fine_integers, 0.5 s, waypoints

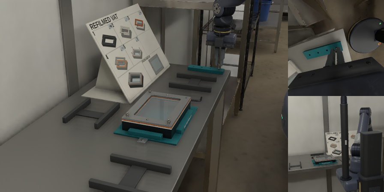R 435 -281 906, 1 0 -100, -100 5 -1, 8. Base. Camera 220 1150 1382, 33 -85 -40, -94 -35 -1
43500,-28086,90576,-21649,22659,-132,841,0,0,0

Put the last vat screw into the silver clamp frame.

44432,-17519,95774,-23120,21171,-33,38,-4,-19,0
